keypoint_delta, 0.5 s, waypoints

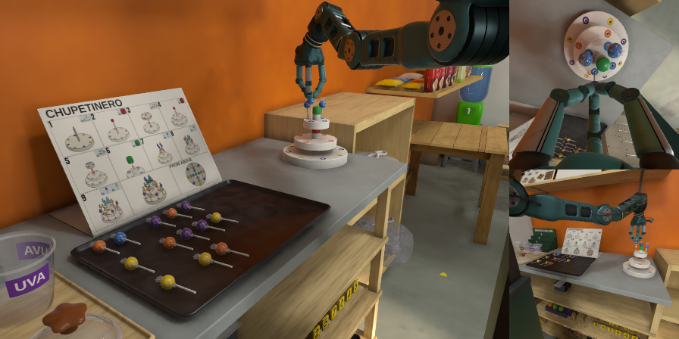R 178 189 1286, 6 100 0, 73 -4 -68, 5, tips 0 -8 153, 10 6 152, -11 7 152. Base. Camera 1237, 0 33 94, 100 1 0

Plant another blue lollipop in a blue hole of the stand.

R500514500504500496496500504t500503499i496498498m505497498 B500500500
